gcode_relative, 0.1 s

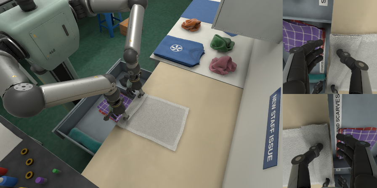R 493 -74 802, 0 2 -100, -100 1 0, 33, tips 0 -26 145, 23 24 147, 0 24 147, -23 24 147. L 492 102 802, -1 -2 -100, 100 0 -1, 32, tips 0 26 145, 23 -25 147, 0 -24 147, -23 -24 147. Base. Camera 832 -359 1592, -32 49 -81, 87 49 -4

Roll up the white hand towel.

T1 G91 G1 X-2.2 Y-0.2 Z0.1 A0.0 B0.0 C0.0 S29.2
T1 M100 (thumb) 0.0 1.2 -0.7
T2 G91 G1 X-2.8 Y-0.1 Z-0.2 A0.0 B0.0 C0.0 S28.5
